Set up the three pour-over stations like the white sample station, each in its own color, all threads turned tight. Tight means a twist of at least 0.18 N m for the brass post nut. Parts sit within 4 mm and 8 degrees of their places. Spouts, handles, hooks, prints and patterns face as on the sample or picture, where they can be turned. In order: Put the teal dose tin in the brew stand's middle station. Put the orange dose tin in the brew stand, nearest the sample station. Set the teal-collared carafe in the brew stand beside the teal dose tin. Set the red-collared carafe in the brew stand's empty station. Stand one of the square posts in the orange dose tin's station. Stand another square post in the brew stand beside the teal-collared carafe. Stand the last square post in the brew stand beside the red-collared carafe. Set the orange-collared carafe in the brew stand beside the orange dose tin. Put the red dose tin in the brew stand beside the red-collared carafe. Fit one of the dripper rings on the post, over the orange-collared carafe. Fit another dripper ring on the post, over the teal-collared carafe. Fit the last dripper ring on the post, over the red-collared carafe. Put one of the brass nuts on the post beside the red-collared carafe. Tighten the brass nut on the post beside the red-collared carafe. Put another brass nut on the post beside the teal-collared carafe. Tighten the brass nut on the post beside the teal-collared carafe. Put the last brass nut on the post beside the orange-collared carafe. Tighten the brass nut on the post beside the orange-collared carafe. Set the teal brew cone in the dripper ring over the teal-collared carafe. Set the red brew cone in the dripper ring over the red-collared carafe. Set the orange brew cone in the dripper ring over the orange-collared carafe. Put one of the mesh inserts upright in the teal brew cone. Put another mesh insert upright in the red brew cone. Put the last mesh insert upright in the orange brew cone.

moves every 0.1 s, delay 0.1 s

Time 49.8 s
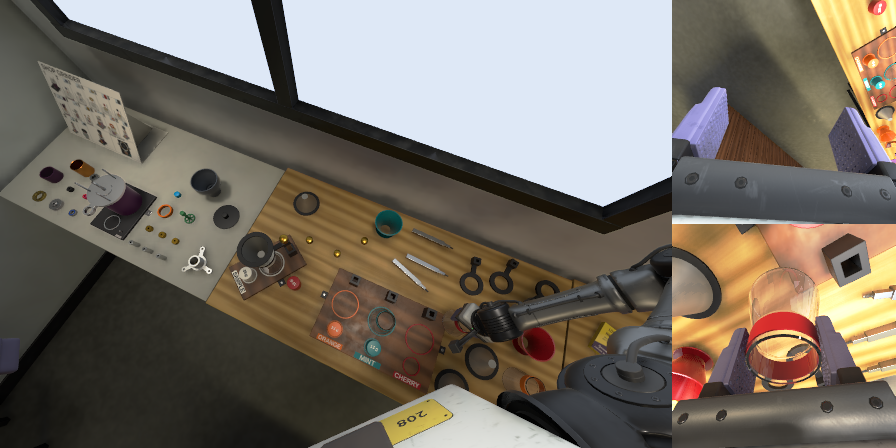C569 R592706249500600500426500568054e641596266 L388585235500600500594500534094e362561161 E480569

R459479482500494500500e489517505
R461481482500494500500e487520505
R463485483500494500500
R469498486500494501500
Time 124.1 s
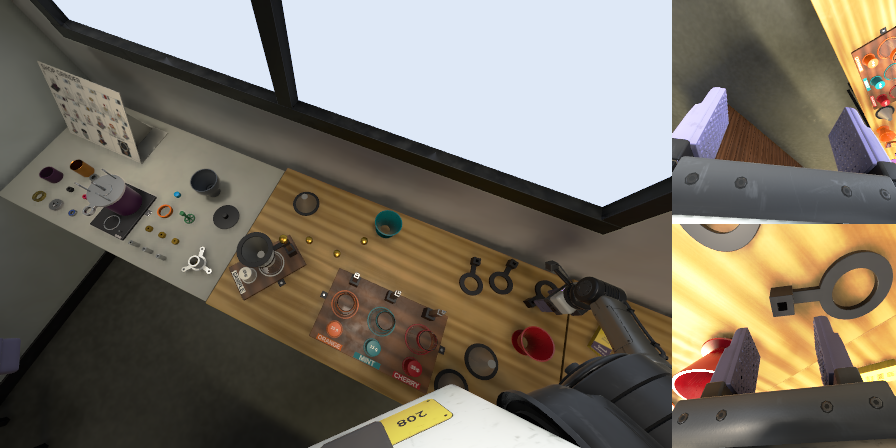C569 R668719266500600499588500548052e634623211 L388585235500600500594500534094e362561161 E480569

R500510499
hold
hold
hold
R500504500500501500488
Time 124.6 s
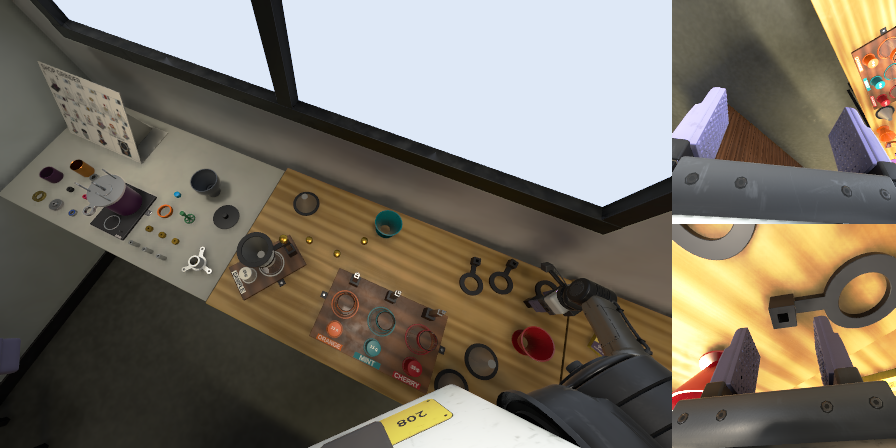C569 R668723266500600500589500546052e631626214 L388585235500600500594500534094e362561161 E480569

R499509500
R499514501500501500500
R499518500500501500500
R500518500
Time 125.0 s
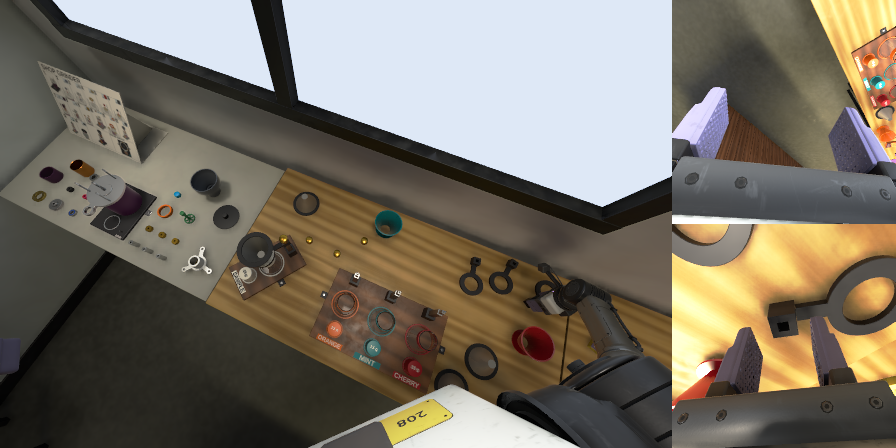C569 R668728266500600500589500545042e629628217 L388585235500600500594500534094e362561161 E480569

R500516500
R500512500
R500509500
hold
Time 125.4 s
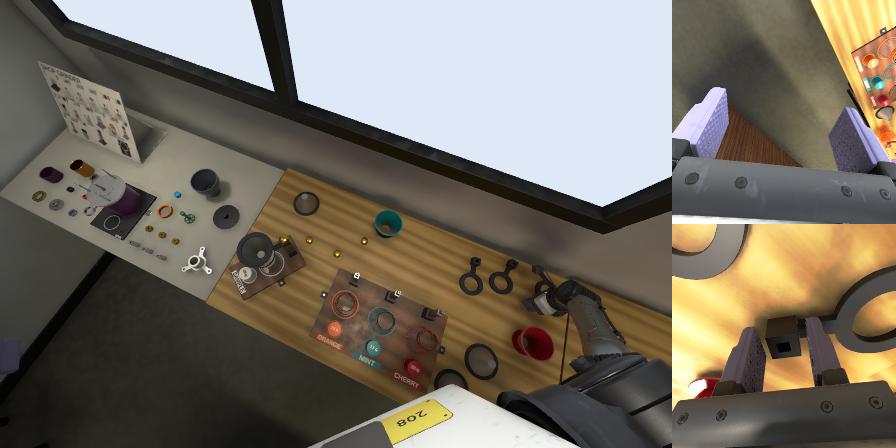C569 R668734266500600500590501544040e626633224 L388585235500600500594500534094e362561161 E480569

hold
hold
R500500500500500500460
hold
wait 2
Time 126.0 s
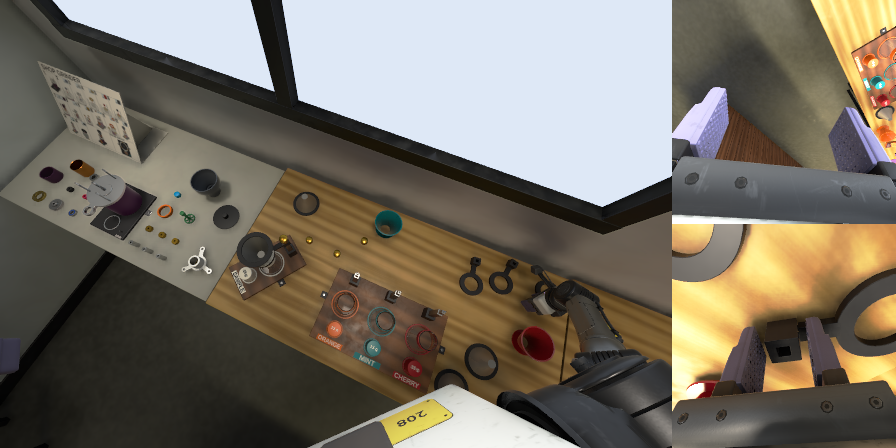C569 R668735266500600500590500545034e625633224 L388585235500600500594500534094e362561161 E480569

hold
hold
hold
hold
R500494500500498500500
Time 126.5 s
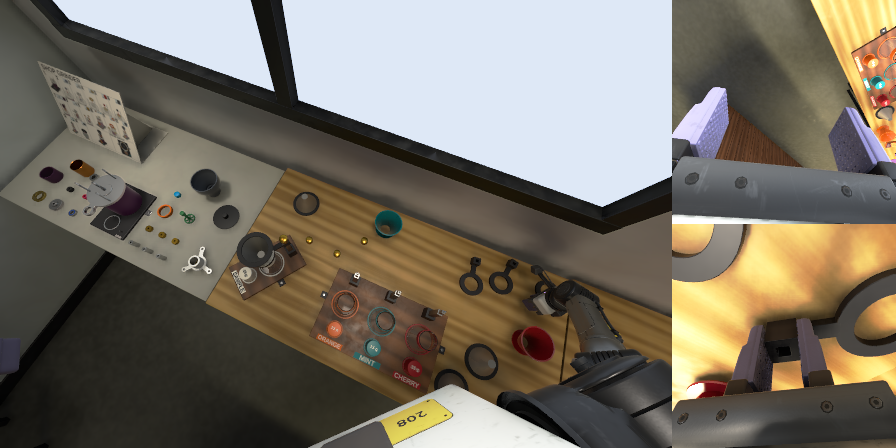C569 R668735266500600500590500545026e625633224 L388585235500600500594500534094e362561161 E480569

R500485500500495500500
R501472500500491500500
R500461501500487500500e522473470
R496459502500484500500e522470472
